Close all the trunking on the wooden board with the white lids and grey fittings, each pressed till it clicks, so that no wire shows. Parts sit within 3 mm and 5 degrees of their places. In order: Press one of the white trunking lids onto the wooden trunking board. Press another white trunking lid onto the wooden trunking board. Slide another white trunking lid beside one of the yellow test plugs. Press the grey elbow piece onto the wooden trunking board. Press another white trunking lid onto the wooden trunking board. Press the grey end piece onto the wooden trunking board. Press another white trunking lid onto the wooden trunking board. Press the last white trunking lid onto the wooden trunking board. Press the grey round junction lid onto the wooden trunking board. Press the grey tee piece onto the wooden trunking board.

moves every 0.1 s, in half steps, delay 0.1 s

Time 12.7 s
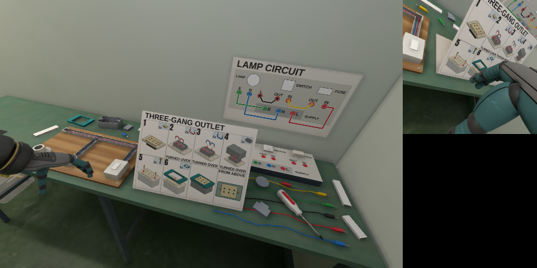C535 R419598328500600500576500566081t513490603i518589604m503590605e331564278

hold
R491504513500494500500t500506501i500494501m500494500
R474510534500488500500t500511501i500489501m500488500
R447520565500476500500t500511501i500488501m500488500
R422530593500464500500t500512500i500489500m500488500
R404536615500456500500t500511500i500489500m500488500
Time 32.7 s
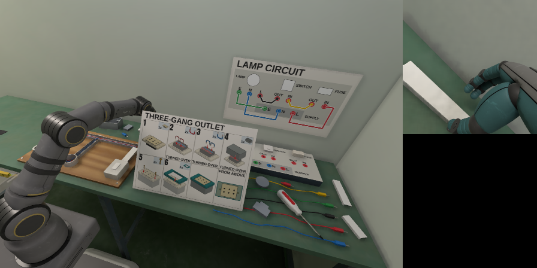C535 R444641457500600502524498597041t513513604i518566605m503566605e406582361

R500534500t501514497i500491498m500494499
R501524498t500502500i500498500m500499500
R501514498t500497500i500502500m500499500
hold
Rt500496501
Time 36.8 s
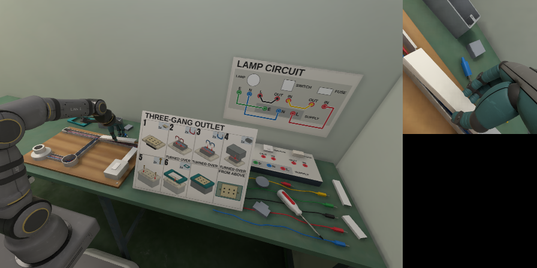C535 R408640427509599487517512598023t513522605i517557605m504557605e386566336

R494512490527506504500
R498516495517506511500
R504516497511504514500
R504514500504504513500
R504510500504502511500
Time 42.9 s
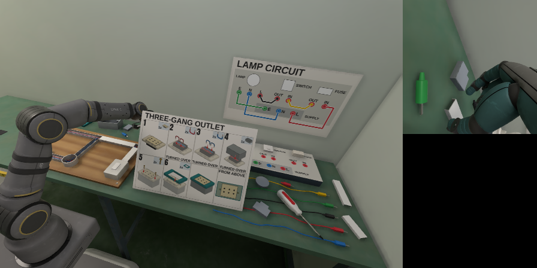C535 R472638433549584478539501592027t513512605i513566606m505536563e398576356

R542514505
hold
hold
hold
hold
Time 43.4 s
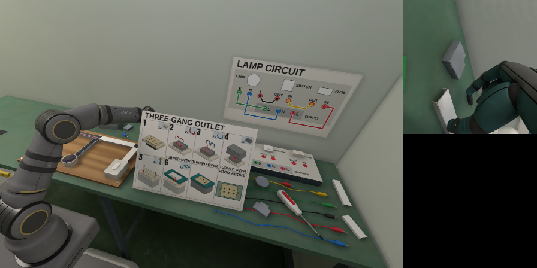C535 R482641434556579474542500591027t513512605i513566606m505536563e401580362

R500514500t500501500i500499500
R498528499t500508499i500492499m500500499
R498536499t500502500i500498500
R497534501t500507499i500493499
R500526500t500499500i500502500
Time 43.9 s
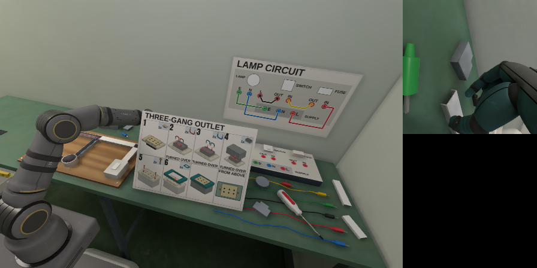C535 R482645434556579475542500591021t513516604i513562605m505536562e400581363

R500520500
Rm500500501
hold
hold
hold
Rt500503500i500498500
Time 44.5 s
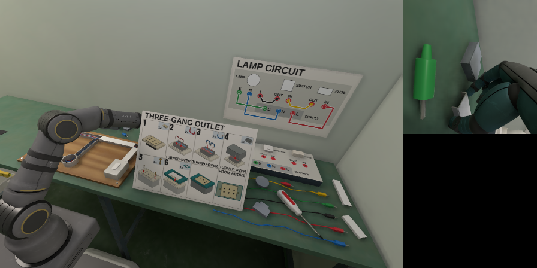C535 R481648434556579475542500591022t513515604i513564605m505536563e400582364

Rt500505500i500496500
Ri500496500
R500500500t500504500i500496500
Rt500504500i500496500
R500496500t500504500i500496500
R494482504t500499500i499500500
R482466509t500503499i500496499m500500499
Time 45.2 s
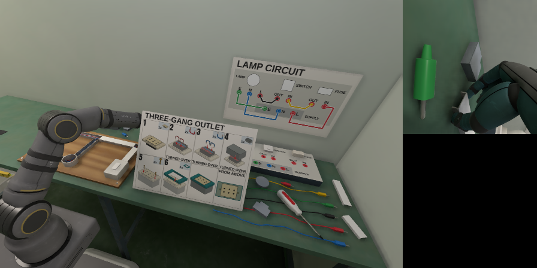C535 R481648434556579475542500591014t513521605i513559605m505536563e400582364

R448464523t501508498i501492498m500500497
R415470540t501512497i502488497
R387484551m500500497
R376492556t501512497i501488497m500500497
R370496558
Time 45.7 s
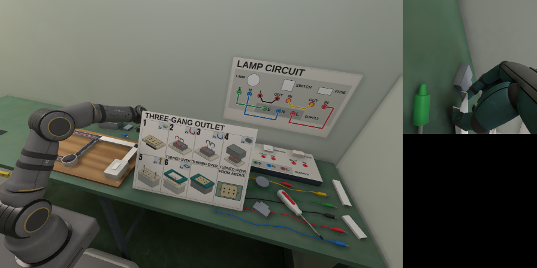C535 R470642439556579475541500591012t513522604i513557605m505536560e394580364

R369498560500498500500t501513497m500500497
R369500560500492500500i502488497
R370502558500486500500m500500497
R377506555500480500500
R388514549499478502500m500500498
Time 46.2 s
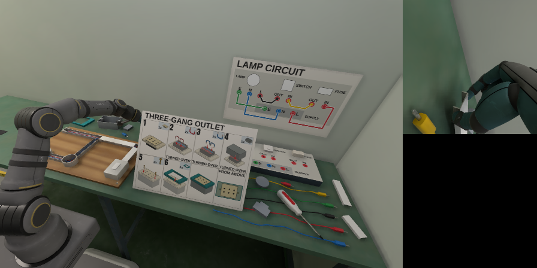C535 R443642451557579477538500592012t513522604i513557605m505537556e384581366

R420528534499482502500
R453536519
R480530508500496500500m500501499
hold
hold
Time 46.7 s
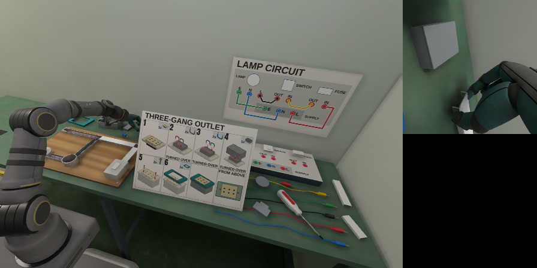C535 R427647458559579482528500596012t513522604i513557605m505537554e379583368

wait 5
R503498499
hold
hold
Rt501506499i501494499
Rt501500500i500499500
Rt500499500i500501500
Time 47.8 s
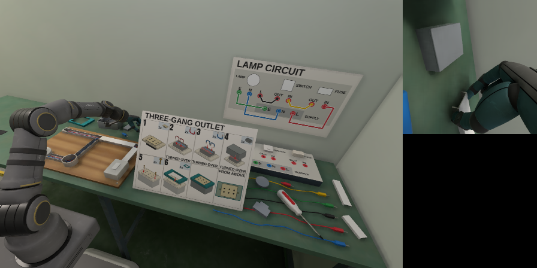C535 R427648458559579483528500596013t513522604i513558605m505538553e379583368

Rt500499500i500502500
Rt500498500i500502500
Rt500497500i500503500
Rt500491500i500508500m500499503
Rt500490500i500509500m500500505
Rm500500505
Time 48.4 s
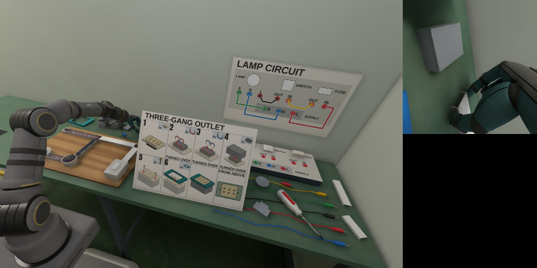C535 R427648458559579483528500596020t513517604i513563605m505537554e379583368

Rm500500505
Rm500500504
Rm500500504
Rm500500502
hold
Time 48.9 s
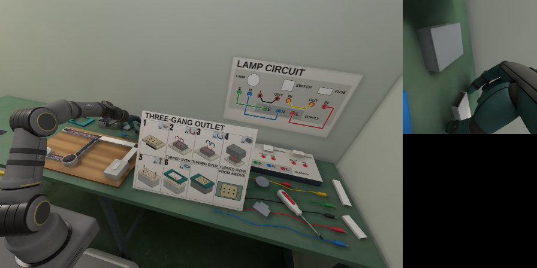C535 R427648458559579483528500596031t513509604i513569605m505537562e379583368

R501498498
R501496498
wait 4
R502492501e497494501
R502478501e497480501
R500460500e497462501
